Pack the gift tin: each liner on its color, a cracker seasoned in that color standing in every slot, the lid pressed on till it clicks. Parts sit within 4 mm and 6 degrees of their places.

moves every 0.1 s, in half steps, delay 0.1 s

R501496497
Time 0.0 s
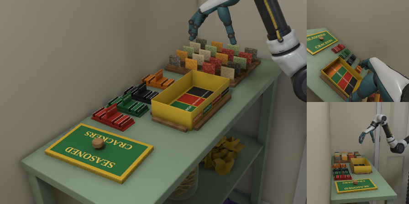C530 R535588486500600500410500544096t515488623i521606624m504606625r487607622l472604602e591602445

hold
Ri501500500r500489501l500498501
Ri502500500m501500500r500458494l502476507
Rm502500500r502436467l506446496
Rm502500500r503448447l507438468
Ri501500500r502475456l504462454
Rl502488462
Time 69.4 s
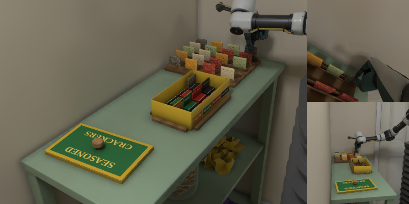C530 R586628570505600507564491576000t515539624i516554626m506544570r490541562l479540556e625580489

R475422458499488498500t502511496m500500497l500500498
R463438440499476496500m500500497r500501497l500500498
R462464435496464495500
R460482435496460495500m500500497r500501498l500501498
R463494439496458495500
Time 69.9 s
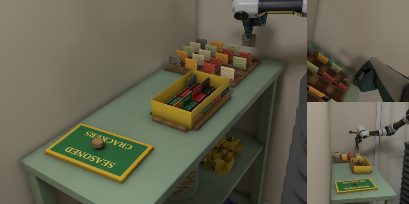C530 R580613560506600508554490584000t515539624i516554626m507544566r490541558l479540553e634568494

R461498439496456495500m500501498r500501498
R461498439496456495500
R461498439496456495500
R459498440496458495500
R459498440496458495500e504458511
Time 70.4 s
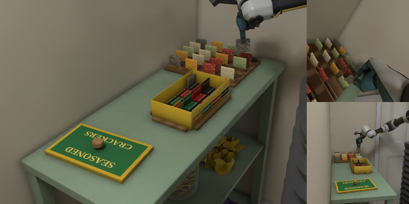C530 R571612546508599508521491597000t515539624i516554626m507545563r490542556l478541551e641556497

R459498440496458495500e503472508
R462498441496456495500e505512496
R462498441496458495500e509574470
R459498440496458495500e508604453
R459498440496458495500e498598454
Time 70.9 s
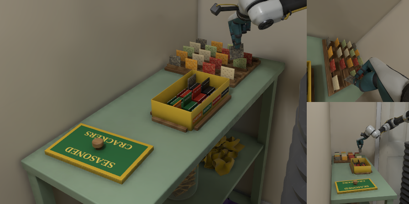C530 R563612532509599508485494599000t515539624i516554626m507545563r490542556l478541551e643556496

R459498440496456495500
R459498440498456494500
R458500438498456494500
R459500440496458495500
R459498440496458495500
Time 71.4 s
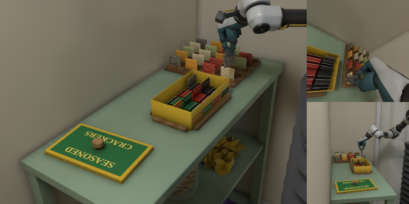C530 R554612518511599509452497588000t515539624i516554626m507545563r490542556l478541551e640579485

R460500437496458495500
R460506435498458494500
R469528449499470496500
R479552469499482498500
R491562486
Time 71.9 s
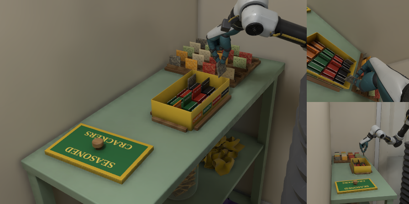C530 R545613506512599510427501569000t515539624i516554626m507545563r490542556l478541551e630596470

R496552495
R499532498
hold
hold
hold
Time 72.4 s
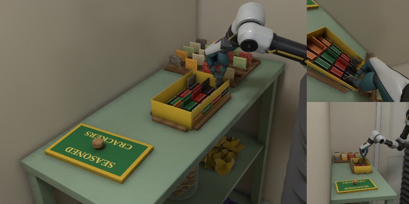C530 R544625503512599511424502565000t515539624i516554626m507545563r490542556l478541551e630602461

R499498498503502501500
R499500498505504503500
R499508498
R499516498
R499522498
R499522496
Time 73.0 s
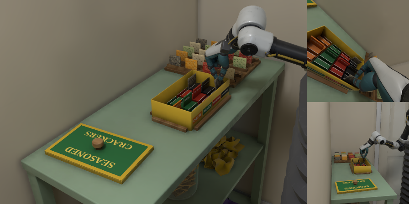C530 R544627503511599512425500566000t515539624i516554626m507545563r490542556l478541551e630603458

R498516494498500501500
R497510497495500504500
R502504506485500511500
R509504514477500518500
R510500511480500515500
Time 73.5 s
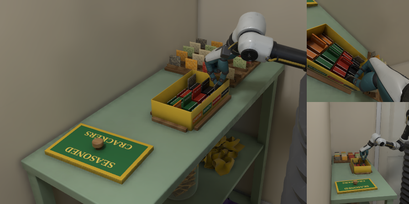C530 R544631503508599508425500567000t515539624i516554626m507545563r490542556l478541551e633602459

hold
hold
hold
hold
hold
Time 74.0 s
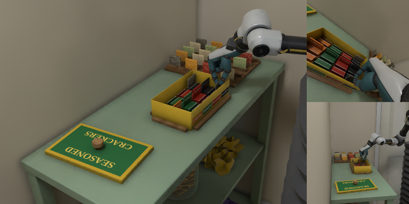C530 R545631504501600499425501566000t515539624i516554626m507545563r490542556l478541551e641593469

hold
R498500501
Rt502510497i502488495r499501500l500501499
hold
hold
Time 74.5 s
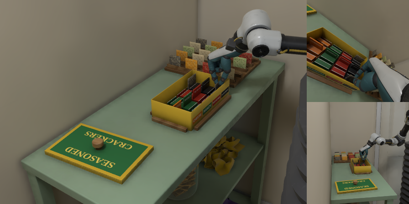C530 R545631504501600500425501566000t515539624i516554626m507545563r490542556l478541551e640593469

Rt501508498i501492497
Rt500503499i500497499
R497498499t500499500i500501500
Rt500497500i500503500
Rt500495500i499505500
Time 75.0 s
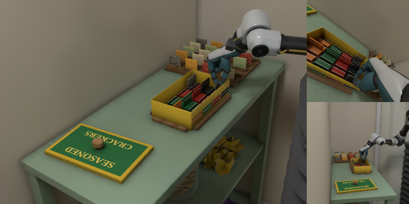C530 R545631505501600500425501566000t515537624i516555626m507545563r490543556l478542551e640593469

Rt500494500i499506500m500500502r501498503l500500503
R499498498t500493500m500499507r500499503l500499504
Rt500493500i500502500m500499505r500498507l501497506
R499494498m500497505r500500504l500499503
R499480498500502500500t500493501m500499504r500500503
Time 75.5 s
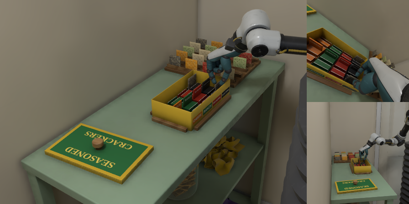C530 R544631505501600500425501566003t515534623i516561626m507544568r490541561l478540556e640593469

R499462498500506500500r500500502l501499503
R501450508501524504500t500495502r500500502
R499448521501542510500t500500501m500501502r500500502
R497462537502558514500t500504500r500500502
R496478546503564516500
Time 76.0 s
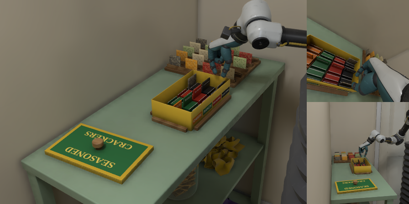C530 R545623508497600500439498579009t515528625i516561626m507543573r490541565l479539559e640591473

R496492552503568516500m499500501r500499501
R495496554503568516500t500502500
R495498554503568516500
R495498554503566516500
R497500554505568515500
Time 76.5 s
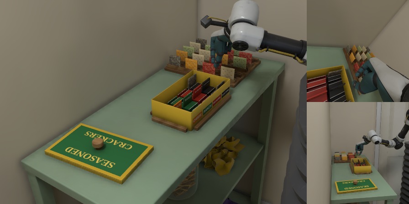C530 R543621521485599507490492599005t515532625i516561626m506543574r490540566l479539559e628599467

R497498554505566515500
R496498552503566516500
R495498554503566516500
R495506550503564516500
R497514541504558513500
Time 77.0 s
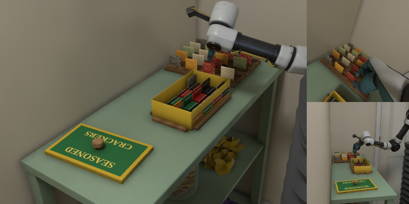C530 R542621535479596519545492589004t515533625i516561626m506543574r490540566l479539559e610602465

R498526526503542509500
R500536513502526506500
R501540504
R502534499500504500500
R501520497
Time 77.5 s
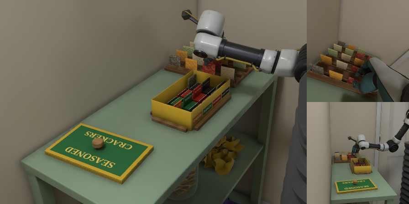C530 R542629540479594526567494574004t515533625i516561626m506543574r490540566l479539559e600602464

hold
hold
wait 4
R501494497
hold
hold
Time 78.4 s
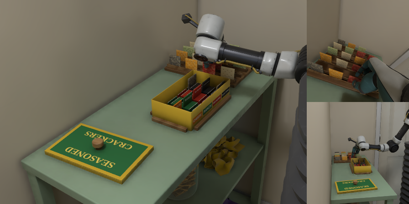C530 R542631540480594526567494574004t515533625i516561626m506543574r490540566l479539559e600602463

hold
Rt499505500i500495500
hold
Rt500506500i501494500
Rt501505500i501494500
Rt501506500i501494500
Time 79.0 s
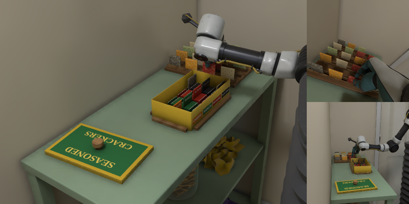C530 R542631540480594526567494574000t515538625i516556626m506543574r490540566l479539559e600602463

Rt500504498i500495498
Rt501508497i501491496m500500498r500500498l500501498
Rt501513495i502489495m501500497r500500497l501500497
R499496498t502515495i502492496
R499478498t501514495i501494496m500500497r500500497l501500498
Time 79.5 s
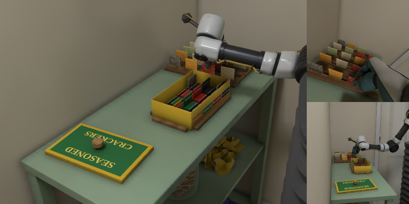C530 R542631540480594526567494574000t515536625i517551626m506543572r490540564l479539557e601602463

R499458496500496500500t502514495i501493496m500500497r500500497l500500498
R498442494502484499500
R497440491504472499500t502510497i502488496m500500497r500500497l500500498
R496446487505462496500
R490452482505458496500m500500497r500501497l500501498
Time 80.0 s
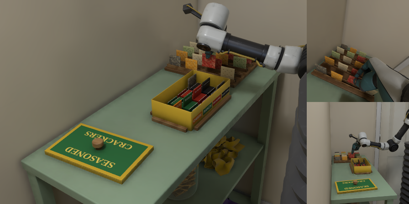C530 R542621539477594525558493581000t515540624i516555626m506543568r490540560l479539554e603601466

R486460477505458496500
R480466473505458496500m500500497l500501498
R477474468505458496500i502489496r500501498
R475480464505458496500
R475486462503458497500m500501499r499501499l500501499
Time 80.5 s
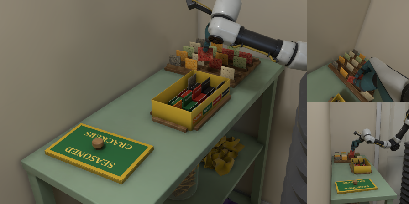C530 R537613533473594520526487596000t515539624i516555626m506543564r490541557l478541552e612601467

R475492462503458497500
R473496463505456496500
R473498463505456496500m500501499r500502499
R473496463505458496500
R473496463503458497500
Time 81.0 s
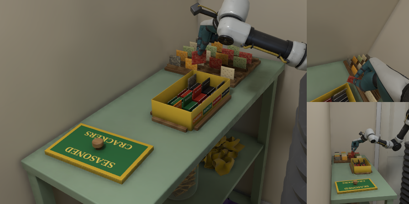C530 R531613524470595513490484598000t515539624i516555626m506545563r490543556l478542551e617601466

R473496463503458497500
R472498461503458497500
R472498461505458496500
R470496461505458496500
R471496463505458496500
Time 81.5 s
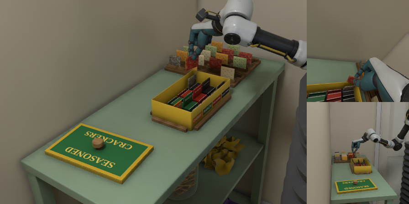C530 R525612515470595506457481588000t515539624i516555626m506545563r490543555l478542551e620601465

R471498463503458497500
R471500463503458497500
R473506463503460497500
R480526471503468497500
R486548482501480497500
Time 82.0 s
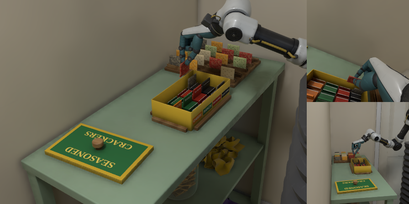C530 R518614507473596499430480568000t515539624i516555626m506545563r490543555l478542551e620601466

R493558492
R498552494500498500500
R501530497
R501512497
hold
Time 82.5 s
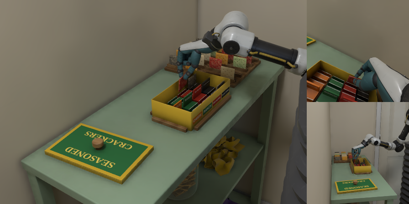C530 R517625505473596498425481564000t515539624i516555626m506545563r490543555l478542551e620604460

hold
hold
R499496498501504497500
R501496497503506495500
R501500496503506495500
R501506497
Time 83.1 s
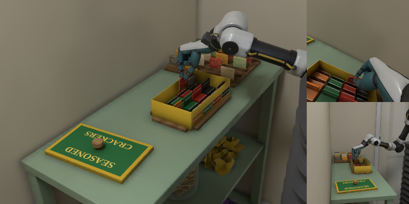C530 R518625505475597500427481566000t515539624i516555626m506545563r490543555l478542551e619604459

R499512498
R500514500
R499518498
R499520498
R497516497498500501500
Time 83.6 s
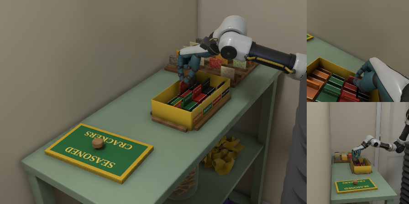C530 R518628505476597500427482566000t515539624i516555626m506545563r490543555l478542551e618605457

R497510497495500504500
R503506503485500511500
R510506511478500516500
R510502511482500514500
R504498505490500508500
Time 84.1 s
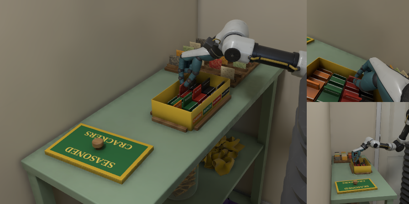C530 R518631506469595490428484568000t515539624i516555626m506545563r490543555l478542551e622603460

hold
hold
hold
R499498498
hold
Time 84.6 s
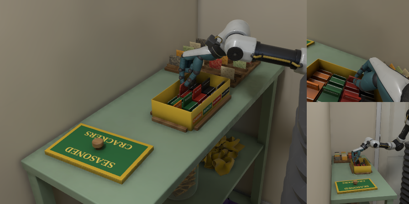C530 R518631506467594488429484568000t515539624i516555626m506545563r490543555l478542551e624602463

R500500500
hold
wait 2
Rt501505498i501494498
R501498497t501500500i500499500
Rt500498500i500502500
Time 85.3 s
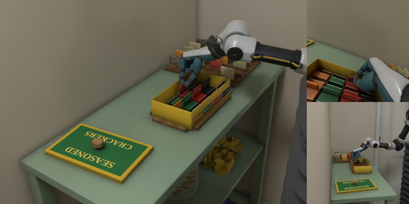C530 R518632507467594488429484568000t515539624i516555626m506545563r490543555l478542551e624602463

Rt500496500i500504500
Rt500494500i499506500m500500502r500499502l500499501
Ri499505500m500498506r500496504l501498505
Rt500497500m500499505r500499505l500499504
Rm500499507r500499503l501498504
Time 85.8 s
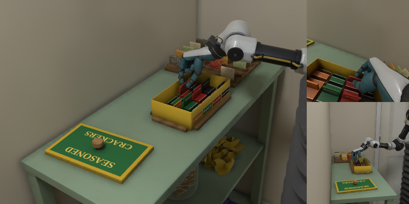C530 R518632507467594488429484568004t515533625i516559626m507545565r490542557l478540552e625602463

R499488498m500500505r500501505l501499504
R499470498i499503500m500500505l501499504
R504452507499512498500l500501503
R515442520499530496500i499500500m500500502r500500502l500500501
R527448537498548494500i500499500l500500501
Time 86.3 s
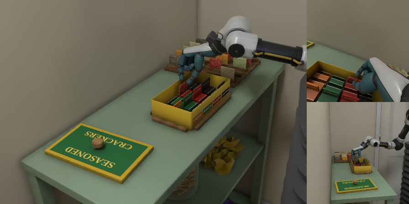C530 R519627507467594488430484570006t515532624i515562625m507544573r490541564l479539559e625601465

R538468553496560495500r500499501
R545488561496566493500r500499501
R547496565496570493500
R547498565497570492500
R547498565497570492500
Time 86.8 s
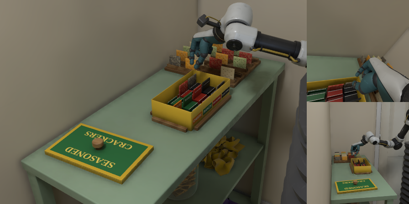C530 R528621520469595501469489594005t515532624i515561626m507544574r490540566l478539560e623600467

R547500565497568491500
R547498567495570491500
R545498567495570491500
R545498567497568492500
R545500565497566492500
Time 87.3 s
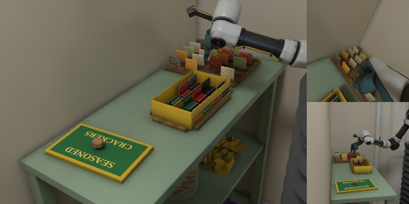C530 R540621536478597512524493597005t515532624i515561626m507544574r490540566l478539560e613599470

R543506561497564492500
R535518548497552492500
R522534529498532494500
R509542510499514498500
R503538501
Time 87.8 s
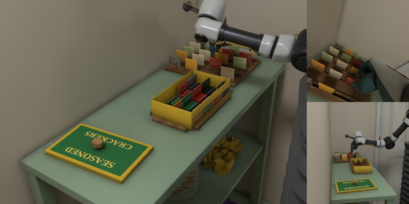C530 R549625550491598517564493577005t515532624i515561626m507544574r490540566l478539560e600596473

R501526497
R501512497
R501502497500500500500
hold
hold
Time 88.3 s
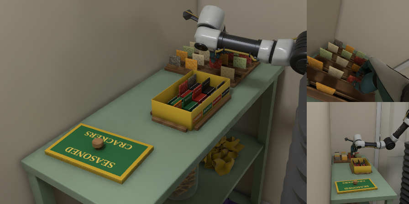C530 R549631550491598517565493575005t515532624i515561626m507544574r490540566l478539560e600597472

hold
hold
hold
R499494496
hold
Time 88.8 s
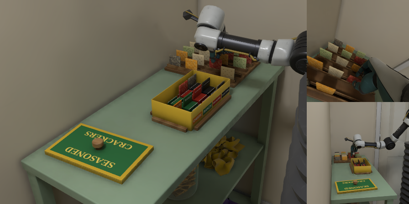C530 R549631550491598517565493575005t515532624i515561626m507544574r490540566l478539560e600597472

hold
R501496497
hold
hold
R502498499
R504500499500502500500
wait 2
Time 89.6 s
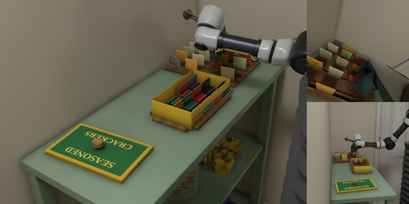C530 R549631550491598517566493575005t515532624i515561626m507544574r490540566l478539560e600596472

hold
Rt500505500i501495500
hold
Rt500505500i500495500
Rt500505500i500494500
Rt500505500
